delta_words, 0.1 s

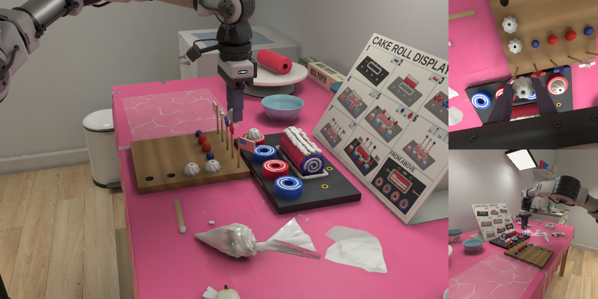R 18 370 895, 0 100 -1, -26 0 97, 33. Base. Camera 1280, -1 46 89, 100 1 0

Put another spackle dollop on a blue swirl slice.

R right 48 down 12 away 15 tipaway 0 close 5 B500500500
